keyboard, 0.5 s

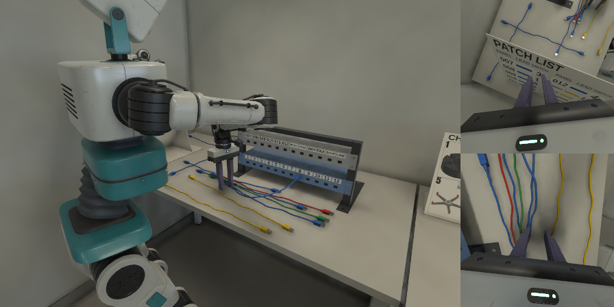R -18 512 948, 6 100 -7, -78 0 -62, 38. L -350 261 1353, 34 94 -4, -11 0 -99, 23. Base. Camera 530, 0 36 93, 100 0 0

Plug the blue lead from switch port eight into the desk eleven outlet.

R> d1 r17
